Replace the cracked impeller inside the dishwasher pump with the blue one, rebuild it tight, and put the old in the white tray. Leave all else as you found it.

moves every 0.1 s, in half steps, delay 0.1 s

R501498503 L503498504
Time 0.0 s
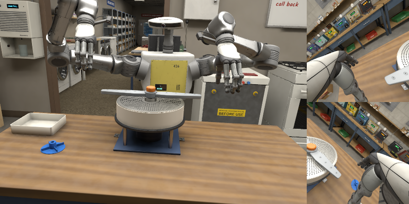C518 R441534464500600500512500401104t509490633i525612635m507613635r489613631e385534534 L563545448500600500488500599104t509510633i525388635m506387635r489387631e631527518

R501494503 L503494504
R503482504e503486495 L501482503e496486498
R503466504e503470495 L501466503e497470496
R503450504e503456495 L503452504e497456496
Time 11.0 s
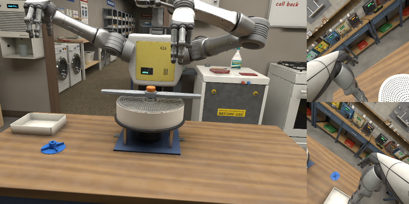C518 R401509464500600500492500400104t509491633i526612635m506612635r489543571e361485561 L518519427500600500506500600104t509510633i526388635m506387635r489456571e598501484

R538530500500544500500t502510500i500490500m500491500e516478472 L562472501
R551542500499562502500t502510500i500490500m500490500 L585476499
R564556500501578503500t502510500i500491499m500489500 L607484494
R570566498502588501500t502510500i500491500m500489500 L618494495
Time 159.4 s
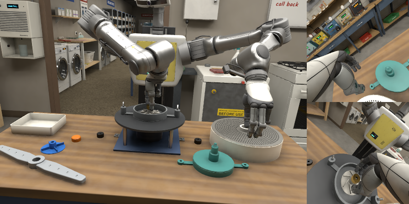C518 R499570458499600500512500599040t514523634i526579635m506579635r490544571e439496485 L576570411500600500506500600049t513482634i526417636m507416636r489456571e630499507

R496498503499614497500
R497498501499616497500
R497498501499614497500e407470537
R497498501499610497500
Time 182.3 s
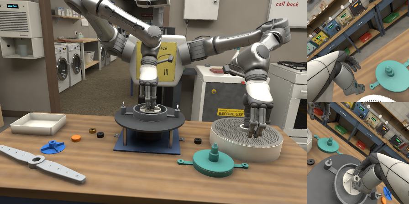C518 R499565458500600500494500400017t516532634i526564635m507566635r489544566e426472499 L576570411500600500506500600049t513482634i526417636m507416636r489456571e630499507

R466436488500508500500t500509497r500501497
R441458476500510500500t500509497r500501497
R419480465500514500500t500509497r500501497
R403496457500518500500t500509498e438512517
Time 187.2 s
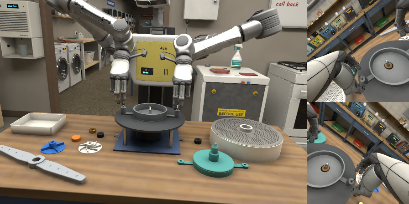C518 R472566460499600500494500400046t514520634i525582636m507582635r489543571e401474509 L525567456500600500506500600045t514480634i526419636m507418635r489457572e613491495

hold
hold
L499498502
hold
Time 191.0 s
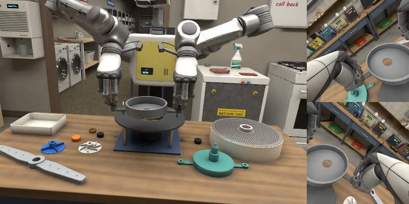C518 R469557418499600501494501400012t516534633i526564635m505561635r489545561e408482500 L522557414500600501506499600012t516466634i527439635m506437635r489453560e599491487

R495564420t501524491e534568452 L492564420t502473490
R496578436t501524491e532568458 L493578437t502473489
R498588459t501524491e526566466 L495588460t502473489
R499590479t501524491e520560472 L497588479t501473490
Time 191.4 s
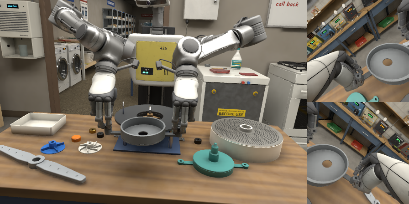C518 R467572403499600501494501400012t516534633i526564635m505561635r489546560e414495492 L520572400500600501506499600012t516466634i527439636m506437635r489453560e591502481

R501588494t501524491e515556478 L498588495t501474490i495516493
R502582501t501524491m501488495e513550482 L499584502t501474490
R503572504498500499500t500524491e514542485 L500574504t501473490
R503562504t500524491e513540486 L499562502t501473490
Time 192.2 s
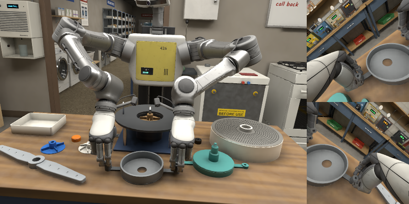C518 R468597402500600500494500400012t516534634i526564634m507561635r489547560e417508487 L520598399500600500506500600011t516466634i527440636m506437635r489453560e590519478

R500514504t500525490i497489496m499489494 L496506503t500473490
Rt500525491 Lt500473490
Rt500525491 Lt500473490m500510496
Rt500525491m500490496 Lt500473490
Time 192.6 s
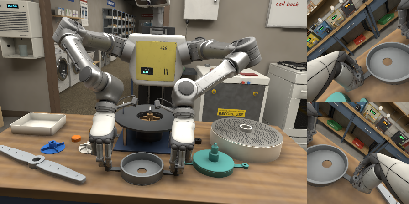C518 R467598402500600500494500400012t516534633i525564634m507560634r489547560e417509487 L520599399500600500506500600011t516466634i528440636m506437635r489453560e589520477

Rt500519494i499492497m500493497 Lt500480493i496512495m500508497
Rt500507498i500497499m500497499 Lt500493498i498504499m500503499
Rt500499500i500501500m499500500 Lt500501500i500499500m500500499
Rm500501500 Lm500499500
Ri500501500
Rt500500499i500501500m500502500 Lt500500499i500499500m500499500
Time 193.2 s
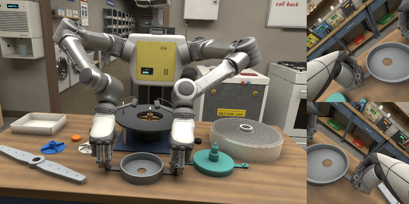C518 R467599402500600500494500400016t515531634i525565634m506561634r489547560e417509487 L520599399500600500506500600015t515469634i527439636m506435635r489453560e589520477

Rt500498500i500503500m500503500 Lt500502500i500497500m500497500
Rt499494500i500508500m500511500r500499503 Lt499506500i500492500m500493500r500501503
Rt498491501i500511501m500518501r500499506 Lt499508500i499486500m501489500r500501506
Rt498489500i500513501m500517501 Lt499509500i499486500m501489500r500501506
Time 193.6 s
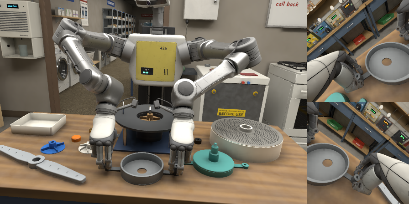C518 R468599402500600500494500400021t515529633i525569634m506565634r489546561e417509487 L520599399500600500506500600021t515471634i527436636m506432635r489453561e589519477

Rt499492500i500510501m500511501r500499506 Lt499505500m501494500r500501506
Rt499496500i500505500r500499505 Lt500501500i499496500r500502505
Ri500502500r500498504 Lr500502504
Lt500498500
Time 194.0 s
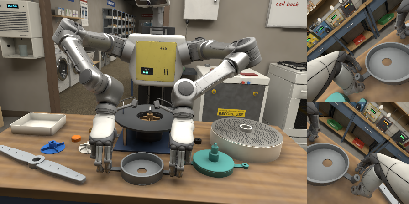C518 R468599402500600500494500400047t513519634i525582635m506582635r489544570e417509487 L520599399500600500506500600040t514478634i526422636m507422635r489456570e589519478

Rr500499501
R501496503 L501496503
R501494503 L501494503
R501486503 L504486502
R500474504 L510476503
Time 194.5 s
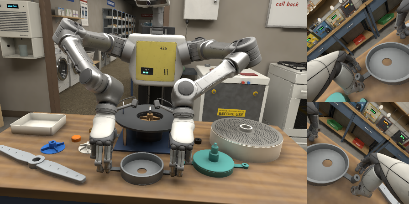C518 R468599402500600500494500400048t513519634i525582635m506583635r489543571e417508487 L520599399500600500506500600038t514477634i526422636m507422635r489457571e590519478

R502454505 L529456505e520470510
R504434511 L550438507e536456517
R516418528 L569426509e549454524
R525410545 L580424510e558452532
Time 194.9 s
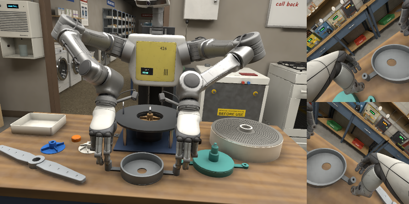C518 R468589403500600500494500400048t513519634i525582635m506583635r489543571e415501489 L527589399500600500506500600038t514477634i526422636m507422635r489457571e598511481

R534414563 L588426511
R540420573 L591430509
R543428581 L596442509
R544434584 L600456509e555474542
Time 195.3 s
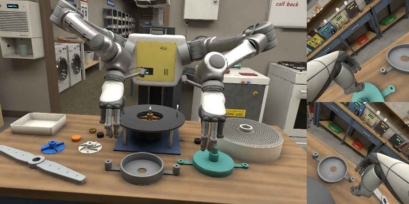C518 R476572416500600499494499400048t513519634i525582635m506583635r489543571e414487495 L545575401500600500506501600038t514477634i526422636m507422635r489457571e611502490

R548448590 L604474510
R552462594e523450518 L601488511
R554480600 L589496510
R556492600 L572498508
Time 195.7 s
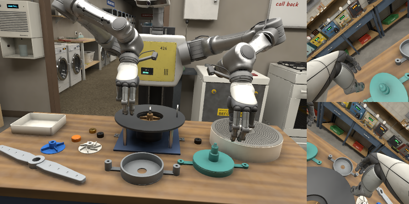C518 R486562434500600499494499400048t513519634i525582635m506583635r489543571e417476499 L566570403500600500506500600038t514477634i526422636m507422635r489457571e623500499

R551500596 L548498506
R547502587 L529498505
R535510570 L512498503
R526520552
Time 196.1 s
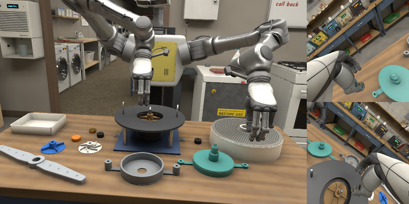C518 R496562452500600499494499400048t513519634i525582635m506583635r489543571e424471500 L576570404500600500506500600038t514477634i526422636m507422635r489457571e627500503

R515534534
R506544519e524518483
R501538507
R501522503
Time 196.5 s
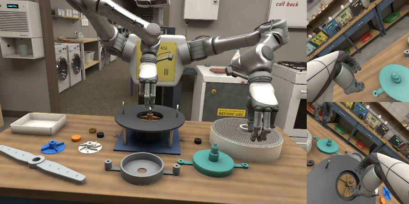C518 R499568458500600500494500400048t513519634i525582635m506583635r489543571e427472498 L576570403500600500506500600038t514477634i526422636m507422635r489457571e627500502

R499510502
hold
hold
hold
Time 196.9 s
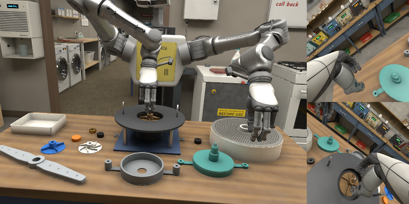C518 R499572458500600500494500400048t513519634i525582635m506583635r489543571e429474497 L576570404500600500506500600038t514477634i526422636m507422635r489457571e627500502

R498508504t501503500i500497500m500497500
R498518504t501505500i500495500m500495500
R498526504
R498526504t501504500i500496500m500495500
R498522504t501503500i500496500m500495500
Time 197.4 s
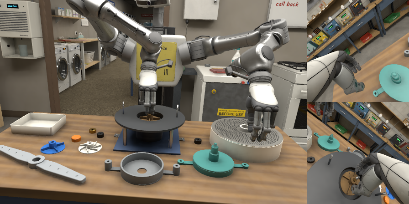C518 R499576458500600500494500400039t514523634i525578635m506578635r489543571e430476495 L576570403500600500506500600038t514477634i526422636m507422635r489457571e627500502

R499514502t501503500i500496500m500495500
R498508504t501503500i500496500m500495500
R496504503t501503500i500496500m500495500
Rt501503500i500496500m500495500
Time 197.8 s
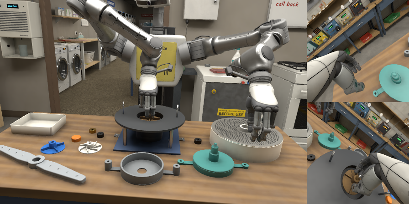C518 R499579458500600500494500400029t515527634i525573635m506572635r489543571e430478494 L576570403500600500506500600038t514477634i526422636m507422635r489457571e627500502

Rt501504500i500496500m500495500
R499498502i500496500m501495500
Rt501504500i500496500m501495500
Rt501504500i500495500m500500499
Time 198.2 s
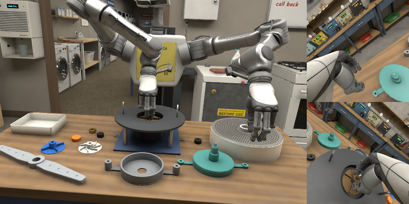C518 R499579458500600500494500400021t515530634i525568635m507567636r489543571e430478494 L576570403500600500506500600038t514477634i526422636m507422635r489457571e627500502

Rt500499500i500495500
R498490504t500501500i500499500m500497499
R498476504t500507499i499498499m500493499r500500499
R498452504t501512497i499495498m500492498r500500497
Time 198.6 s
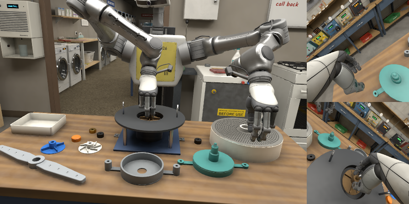C518 R499578458500600500494500400019t515531634i526566636m507567636r489543571e430477495 L576570403500600500506500600038t514477634i526422636m507422635r489457571e627500502

R498432504t501509497i499496498
R496416503t501510497i499495498m499493497r500500497e482458532
R489414504500502500500t500509498r500500497
R472428507500510500500t500510498r500500497
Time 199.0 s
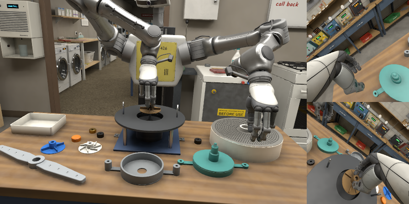C518 R499564458500600500494500400017t516532634i525565635m507565636r489543567e426468501 L576570403500600500506500600038t514477634i526422636m507422635r489457571e627500503

R450450507500518500500t500510498r500501497
R422472509500526500500t500512497m500493497r500501497
R398488513502534501500t501513496i499495498m500492496r500501497
R386498516502538501500t501515495i499494498m500491496r500501497e440496531
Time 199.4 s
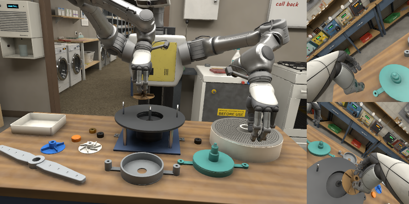C518 R487555460500600500480500402017t516532634i525565635m506565636r489544564e415465508 L576570403500600500506500600038t514477634i526422636m507422635r489457571e627500502

R383500517500540500500t500515495e441498534
R383500517499540502500t500514496r500501498e441500536
R381500516501542503500t500514496r500502499e439506535
R381500516501542503500t500514496e438510537
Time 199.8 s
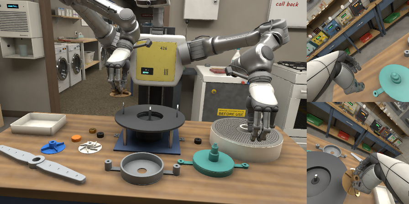C518 R464555463500600500453500412016t516533634i525565635m506565635r489545561e402464516 L576570404500600500506500600038t514477634i526422636m507422635r489457571e627500502

R381500516502540501500t500514496e439512539
R381500516501540503500t500514496e440514542
R382500514499542502500t500514496e444516542
R382504514499542502500t500514496e447520541
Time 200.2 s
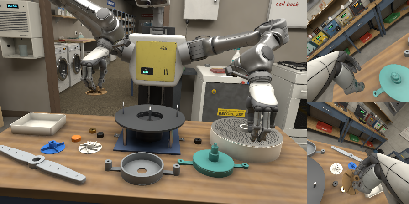C518 R440555466500600500430500429016t516533634i525565635m506565635r489547560e389467526 L576570404500600500506500600038t514477634i526422636m507422635r489457571e627500502

R384508515501540503500t499514496e450522538
R387526514501538503500t499514496e455528529
R391544514501538503500t499514496e462532519
R400560514499536502500t499514496e470536508
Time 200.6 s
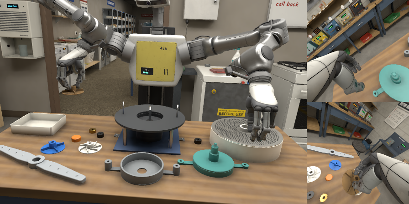C518 R416559469501600500413501451016t516533634i525565635m506565635r489547560e378472534 L576570404500600500506500600038t514477634i526422636m507422635r489457571e627500502

R405568512499534502500t499514496e470540503
R410572512499530502500t499514496e464554500
R412574513501530503500t499514496e467556500
R421568513499528502500t499514496e477546498
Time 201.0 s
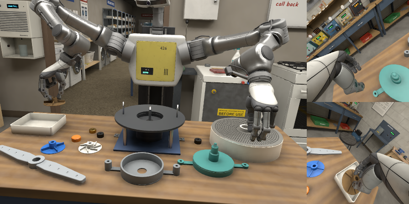C518 R397573471500600500404500472016t516533634i525565635m506565635r489547560e371482536 L576570403500600500506500600038t514477634i526422636m507422635r489457571e627500502

R430560511500524500500t499514496e487532494
R452542508500516500500t499514496i500495499
R471526506499510502500t499514496
R489510504t498514496
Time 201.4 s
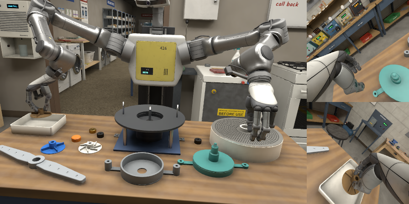C518 R384585472500600501401501487016t516533634i526565635m506565635r489547560e368487536 L576570403500600500506500600038t514477634i526422636m507422635r489457571e627500502

R497502501t498509498i499497499m500493497
R501498503t498509498
Rt498509497
R501498503t498510497
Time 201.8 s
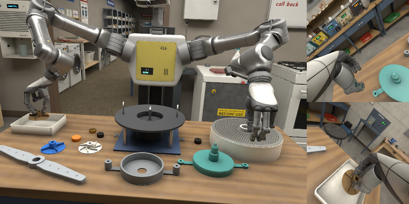C518 R383586473500600500401500488017t515532634i526565635m507565635r489547560e368487536 L576570404500600500506500600038t514477634i526422636m507422635r489457571e627500502

R502508501t498510497
R502518501t498510497e500518487
R500532500t498510497e497528483
R500540500t498510497i500498499e499530479
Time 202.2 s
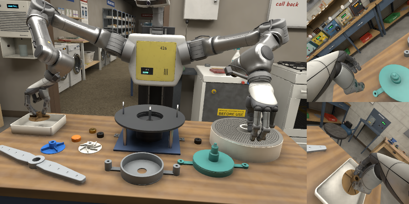C518 R383588472500600500401500488017t516532634i526565635m507565635r489547560e368490534 L576570404500600500506500600038t514477634i526422636m507422635r489457571e627500502

R500540500t498510497
R501534503t497510497
R501524503t497510498
R501514503t497510498
